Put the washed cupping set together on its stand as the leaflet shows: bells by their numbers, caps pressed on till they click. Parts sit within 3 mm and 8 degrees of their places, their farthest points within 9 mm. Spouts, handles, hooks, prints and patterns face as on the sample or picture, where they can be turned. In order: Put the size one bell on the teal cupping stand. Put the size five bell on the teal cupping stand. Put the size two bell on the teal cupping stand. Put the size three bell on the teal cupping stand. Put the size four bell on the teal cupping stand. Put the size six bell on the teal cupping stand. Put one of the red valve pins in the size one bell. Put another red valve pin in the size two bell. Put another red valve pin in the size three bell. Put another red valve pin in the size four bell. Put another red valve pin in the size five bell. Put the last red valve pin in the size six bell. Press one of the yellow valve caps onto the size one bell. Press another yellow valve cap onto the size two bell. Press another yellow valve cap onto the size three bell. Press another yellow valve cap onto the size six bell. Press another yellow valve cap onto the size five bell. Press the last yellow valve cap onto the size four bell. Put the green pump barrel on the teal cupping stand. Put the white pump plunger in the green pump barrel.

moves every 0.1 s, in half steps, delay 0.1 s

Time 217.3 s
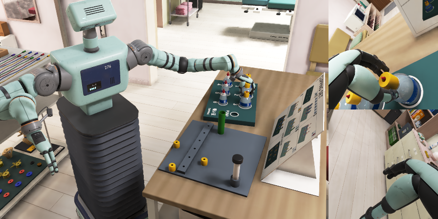C532 R400672449500600500559500419081t513490603i518589604m503590605e317647489 L601704612503600499400503493037t513485605i521436606m505436605e519681654

hold
L498494502
L498478500
L498458498t500501500m500499500
L491446485500504500500
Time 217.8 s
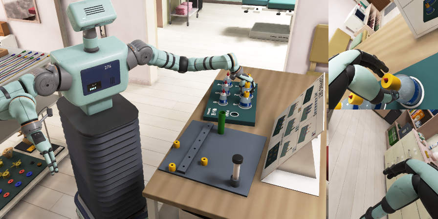C532 R400672449500600500559500419081t513490603i518589604m503590605e317647489 L601702612503600499400503493037t513486605i520435606m505436605e520680655

L481444467500506500500
L466452443500510500500
L454464423500516500500
L446476413500520500500
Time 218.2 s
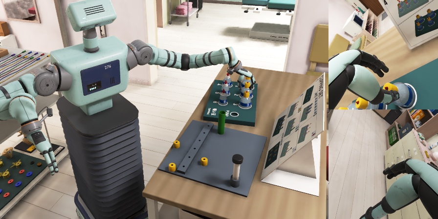C532 R400672449500600500559500419081t513490603i518589604m503590605e317647489 L596691602503600499400503500038t513486605i520435606m505435605e523676653

L439488410500522502500e515502475
L433496411500524502500e513506473
L430500414498524502500e513504473
L427500419498522502500e515502473
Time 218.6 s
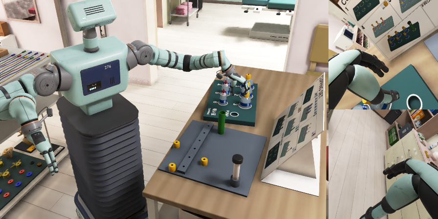C532 R400672449500600500559500419081t513490603i518589604m503590605e317647489 L583689583503600500401503516038t513486605i520435606m505435605e526675649

L423500421498522502500e516502468
L419500422498522502500e516502466
L416500427498522502500e515502462
L413500432500524502500e515504460
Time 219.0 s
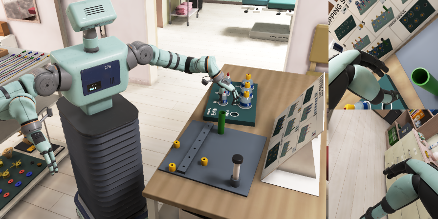C532 R400672449500600500559500419081t513490603i518589604m503590605e317647489 L566690565502600499405502532038t513486605i520435606m505435605e530676642

L410502434500524502500
L406502439498522502500
L405502443498522502500e513506451
L402500448500524502500e511508443
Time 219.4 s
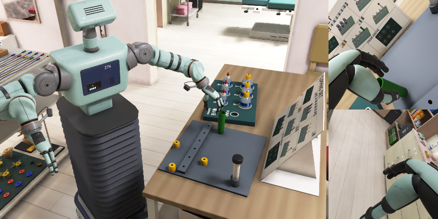C532 R400672449500600500559500419081t513490603i518589604m503590605e317647489 L546691552502600500412502547038t513486605i520435606m505435605e533675633

L399502453500524502500e510508439
L398510457499522504500e504514438
L398520461499522504500e496524440
L406536468500522502500e484540448
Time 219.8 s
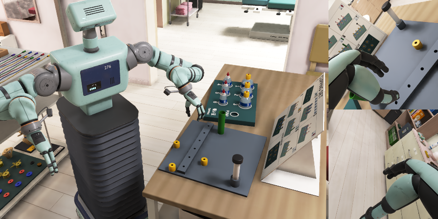C532 R400672449500600500559500419081t513490603i518589604m503590605e317647489 L525693542501600500421501561038t513486605i520435606m505435605e535677621

L415550474500522502500
L438560484500518502500
L462564491498512502500
L481552498498506502500
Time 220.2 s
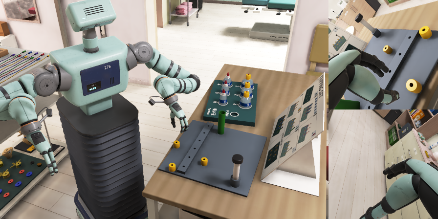C532 R399672449500600500559500419081t513490603i518589604m503590605e317647489 L509705537501600501431500572038t513486605i520435606m505435605e530687613

L494534501
L498516502500502500500
hold
hold
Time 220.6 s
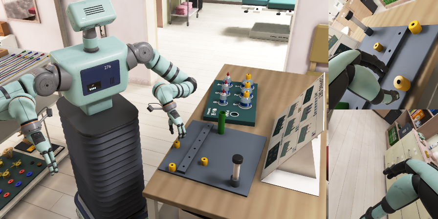C532 R399672449500600500559500419081t513490603i518589604m503590605e317647489 L507712536500600500432500574038t513486605i520435606m505435605e526692615

hold
L500498502
L500500502
L500514498
L498528492
L498532492
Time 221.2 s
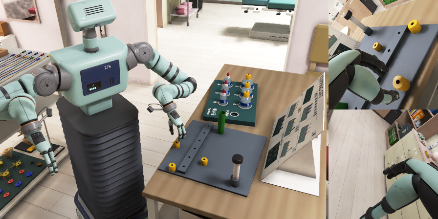C532 R399672449500600500559500419081t513490603i518589604m503590605e317647489 L507714536500600500432500574038t513486605i520435606m505435605e525693616

L499532496
L500526498
L498520500
L498510502
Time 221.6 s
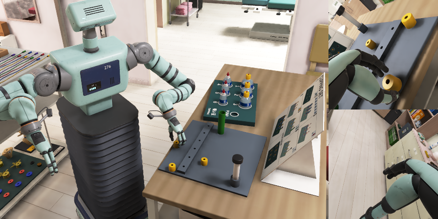C532 R399672449500600500559500419081t513490603i518589604m503590605e317647489 L507721534500600501432500574038t513486605i520435606m505435605e523695617

hold
hold
Lt500497500i500503500m500503500
L500498502t500495500i500505500m500505500
Lt500495500i500506500m500505500
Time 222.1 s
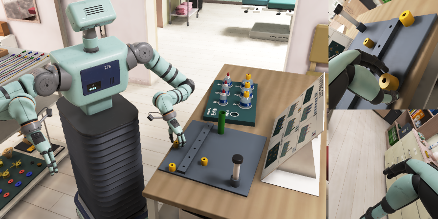C532 R399672449500600500559500419081t513490603i518589604m503590605e317647489 L507722534500600500432500574037t513486605i520436606m505436605e523695617

Lt500495500i500506500m500505500
Lt500495500i500506500m500505500
Lt500495500i500506500m500505500
Lt500500499i500501500m500505500
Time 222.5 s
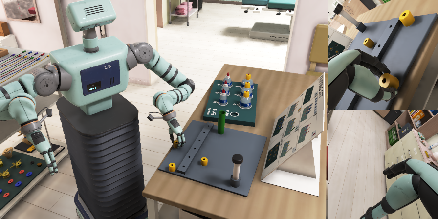C532 R399672449500600500559500419081t513490603i518589604m503590605e317647489 L507723534500600500432500574025t513480605i520443606m505442605e523695618

Lt500497499i500502499m500501499
Lt501491498i500504499m500503499
Lt501485497i499507498m500504498
Lt501485496i499507498m500506498
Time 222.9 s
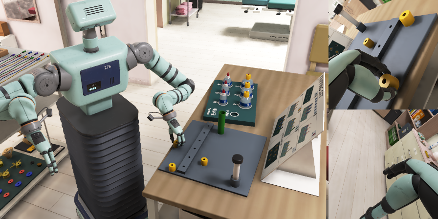C532 R399672449500600500559500419081t513490603i518589604m503590605e317647489 L507723534500600500432500574023t513480604i520445605m505444605e523695618

Li499508498m500507497
hold
hold
hold
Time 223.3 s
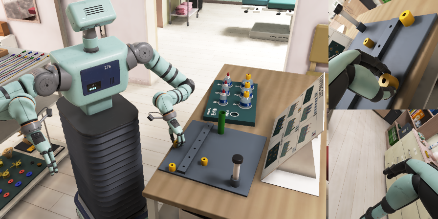C532 R399672449500600500559500419081t513490603i518589604m503590605e317647489 L507723534500600500432500574021t513478604i520446605m506444605e523695618

hold
L501498504
hold
hold
hold
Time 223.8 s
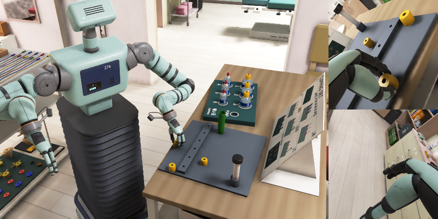C532 R399672449500600500559500419081t513490603i518589604m503590605e317647489 L507723534500600500432500574021t513478604i520446605m506444605e523695618

L505480505
L514462509500498500500
L536452519498492500500
L558450533498488500500t502486497
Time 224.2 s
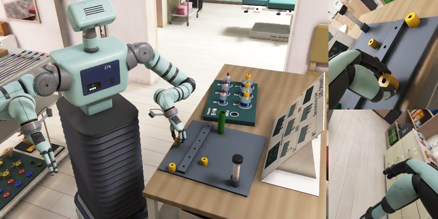C532 R399672449500600500559500419081t513490603i518589604m503590605e317647489 L510718536500600500431500573021t513478604i520446605m506444605e524694618

L572452547500482500500
L580456555500478500500
L583462561500476498500
L580464566500474498500
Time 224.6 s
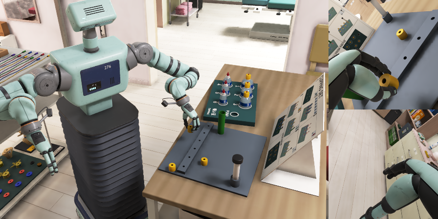C532 R400672449500600500559500419081t513490603i518589604m503590605e317647489 L526708546499600499422500562021t513478605i520446605m506444605e530684628

L577464568500474500500
L574466573500474500500
L570466576502476500500
L567464579502476498500e483456567
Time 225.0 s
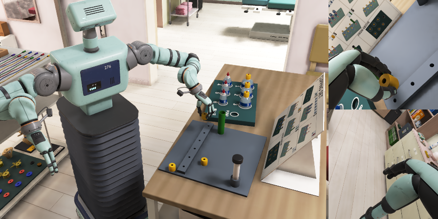C532 R400672449500600500559500419081t513490603i518589604m503590605e317647489 L543701561499600499411500546021t513478605i520446605m506444605e531671644

L561464584500474498500e474466562
L558466588500474500500e469474557
L552466590500474500500e464488554
L547466593502474498500e462498546
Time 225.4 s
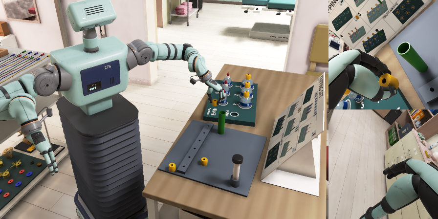C532 R400672449500600500559500419081t513490603i518589604m503590605e317647489 L557693579499600498404500529021t513478605i520446605m506444605e525663658

L541468596502474500500
L538470599502474500500
L534474599502474500500
L528482600500476500500t503486496
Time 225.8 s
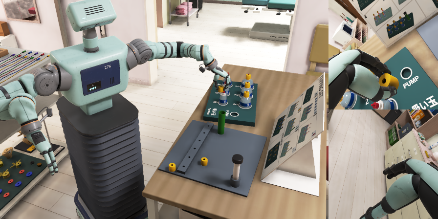C532 R400672449500600500559500419081t513490603i518589604m503590605e317647489 L566686599500600498401500510021t513478605i520446605m506444605e517663668

L523496593502478500500
L516510582502480500500e461532518
L510524561502486500500
L506532540502492500500
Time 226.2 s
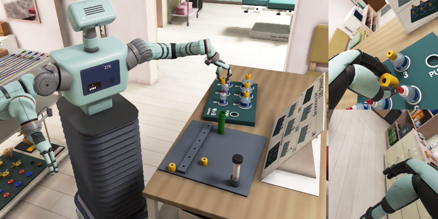C532 R400672449500600500559500419081t513490603i518589604m503590605e317647489 L571687618500600497400500495020t514478604i520446606m506445605e507668674

L502532522
L498524511500498498500
L496512503500498498500
hold
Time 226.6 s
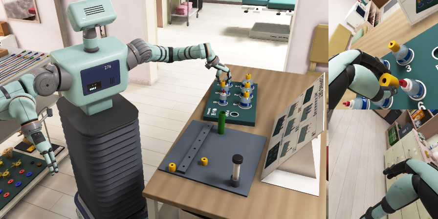C532 R400672449500600500559500419081t513490603i518589604m503590605e317647489 L572693622500600498400500492020t514478604i520446606m506445605e503673675

hold
hold
L507506495
L512514489
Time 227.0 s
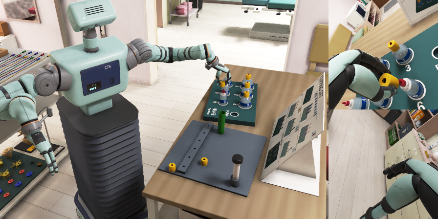C532 R400672449500600500559500419081t513490603i518589604m503590605e317647489 L572694621501600498400501492020t514478604i520446606m506445605e502674675

L509520492
L502522498500500498500
L498520500t500486496m499506498
L498516502
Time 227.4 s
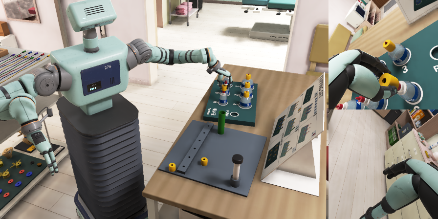C532 R400672449500600500559500419081t513490603i518589604m503590605e317647489 L574699620501600498400501492020t514478604i520446606m506445605e503676673

L498516502
L498514500
L498514500
L498514502
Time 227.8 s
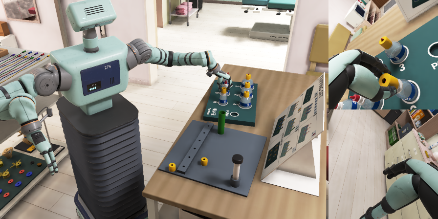C532 R400672449500600500559500419081t513490603i518589604m503590605e317647489 L574703620501600498400501492020t513478604i520446606m505444605e502679673

hold
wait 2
L498500500t502483495i498510497m500508498
Lt503474491i497514495m500512496
L498504502t504471488i497516494m500513494
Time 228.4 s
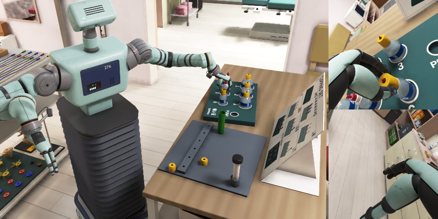C532 R400672449500600500559500419081t513490603i518589604m503590605e317647489 L574704620501600498400501492020t513478604i520446606m505444605e501680672

L498508502t504471488i498517494m500514494
L498512502
L498514502t503471488
L500516502
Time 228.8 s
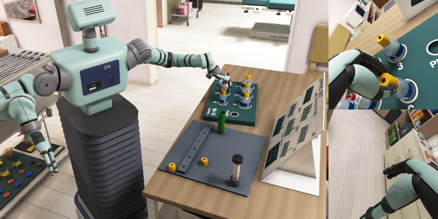C532 R399672449500600500559500419081t513490603i518589604m503590605e317647489 L573705620502600498400502492019t514477604i521446605m506445605e501680672

L500518502
L500520502
L500520502
hold
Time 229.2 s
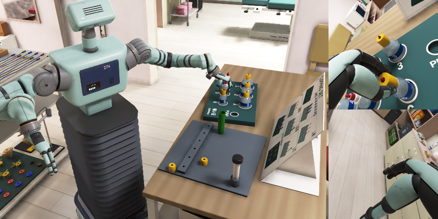C532 R399672449500600500559500419081t513490603i518589604m503590605e317647489 L573705620502600498400502492019t514477604i521446605m506444605e500681672

hold
L500512502t502476491i497513496m499513496
L500504502t502479492i497512496m499511496
L500496502t501481494i498511497
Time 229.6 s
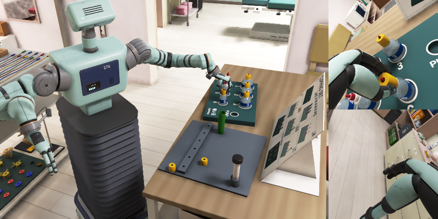C532 R399672449500600500559500419081t513490603i518589604m503590605e317647489 L573705620502600498400502492019t513477604i521446605m506444605e501680672

L500490502t501482495i498510497m499510497
L498488502t501483495m499509497
L498488502t502483495i498509497m500508497
Lt502484495i499508497
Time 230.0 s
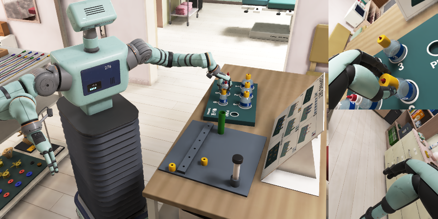C532 R400672449500600500559500419081t513490603i518589604m503590605e317647489 L574704620501600498400501492020t513478604i520446606m505444605e501679673

hold
Lt502485496i499508498
Lm499507497
hold
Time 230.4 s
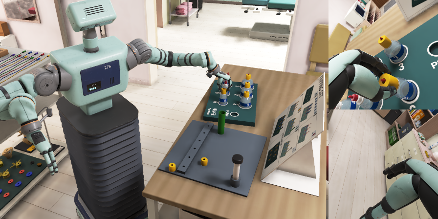C532 R400672449500600500559500419081t513490603i518589604m503590605e317647489 L574703620501600498400501492020t513478604i521446605m506444605e501679673

L498500500t501485496i498507498
L496504501
L498504502
L498502502t501488497i499506498m500505498
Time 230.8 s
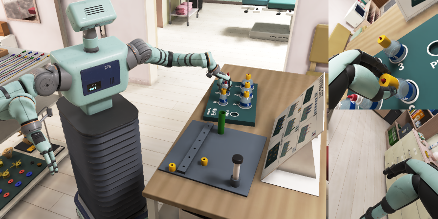C532 R400672449500600500559500419081t513490603i518589604m503590605e317647489 L573704620501600498400501492020t513478604i520446606m505445605e501679673

Lt500496499i500502499m500502499
Lt500501500i500499500m500499500
Lt500501500i500499500m500499500
Lt500502500i500498500m500498500
Lt500502500i500498500m500498500
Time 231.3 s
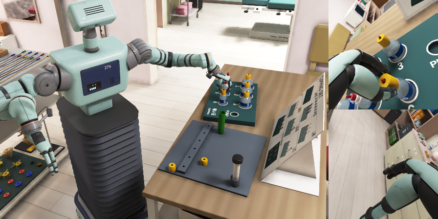C532 R400672449500600500559500419081t513490603i518589604m503590605e317647489 L573704620501600498400501492024t513480605i520444606m505443605e501680673

Lt500505500i500493500m500495500
Lt500505500i500492500m500494500
hold
hold
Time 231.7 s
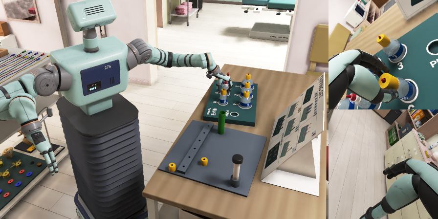C532 R400672449500600500559500419081t513490603i518589604m503590605e317647489 L573705620501600498400501492035t513485605i520437606m505437605e501680672

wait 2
L498496500
L500480500
L498464498
L489462488500502500500
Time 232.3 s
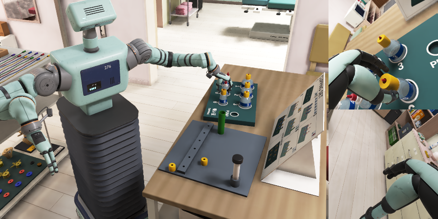C532 R400672449500600500559500419081t513490603i518589604m503590605e317647489 L574703620501600498400501492037t512486605i520435606m505436605e501679673

L480466471500506500500t500501500m500499500
L470474449500512500500e522490489
L459484429500520500500
L451494416500530500500
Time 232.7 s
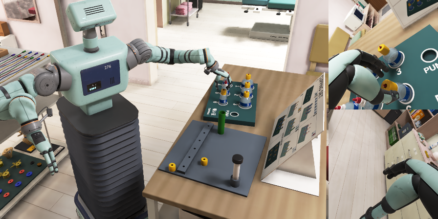C532 R400672449500600500559500419081t513490603i518589604m503590605e317647489 L570696613501600498400501497038t512486605i520435606m505435605e505675672

L448502410500534500500
L445504409500536502500
L445506409498538502500e534504467
L447508409498538500500e535510460
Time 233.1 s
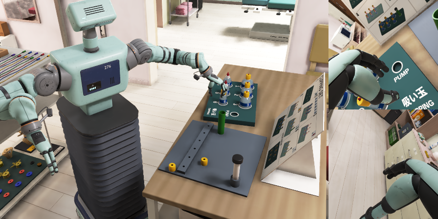C532 R400672449500600500559500419081t513490603i518589604m503590605e317647489 L559697594501600499402501520039t512486605i520435606m505435605e512673668

L447510409498538500500e538508454
L445508409498538502500e541510447
L447508409500538502500e541512441
L447508409500538500500e538518433
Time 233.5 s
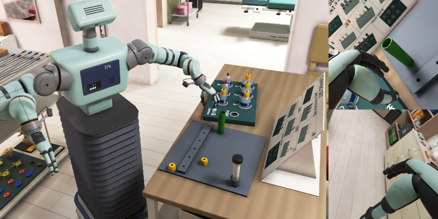C532 R400672449500600500559500419081t513490603i518589604m503590605e317647489 L547699574501600499412501547039t512486605i520435606m505435605e521675658

L445508409498538500500e530524427
L445508409498538500500e525530422
L447508409498538500500e520532415
L447508407498538502500e513534412
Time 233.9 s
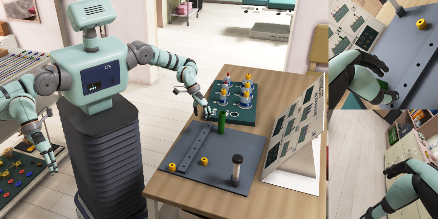C532 R400672449500600500559500419081t513490603i518589604m503590605e317647489 L535702554501600500428501569039t512486605i520435606m505435605e528679642

L447508407498538502500e506532409
L445508409498538500500e500530408
L445508409498538500500e496526409
L445508407500538500500e492522408
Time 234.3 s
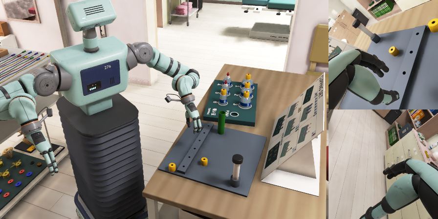C532 R400672449500600500559500419081t513490603i518589604m503590605e317647489 L524704534500600500450500587039t512486605i520435606m505435605e530686622

L447508407500538500500e486518409
L447510409498536500500
L448512412498534500500
L454514423498528500500
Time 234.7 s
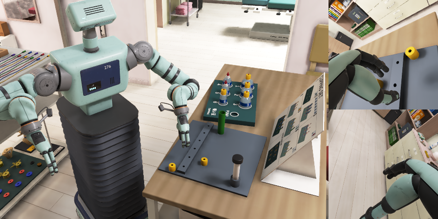C532 R399672449500600500559500419081t513490603i518589604m503590605e317647489 L512707514500600500476500597039t512486605i520435606m505435605e527689602

L461514436498520500500
L473516456498512500500
L485516474
L494508491
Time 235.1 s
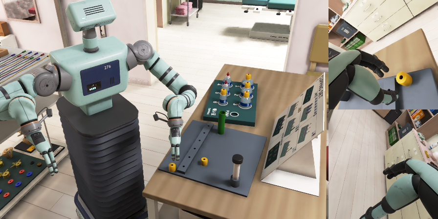C532 R399672449500600500559500419081t513490603i518589604m503590605e317647490 L504711500500600501491499600039t512486605i520435606m505435605e523690590

hold
L498498502
hold
L500500500
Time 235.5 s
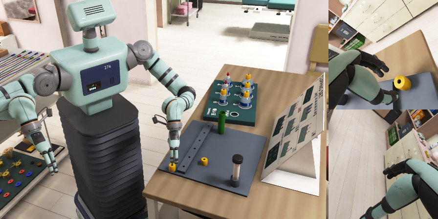C532 R399672449500600500559500419081t513490603i518589604m503590605e317647490 L503712498500600500491500600039t512486605i520435606m505435605e522691589

L498514498
L493528497
L493532495
L495532497
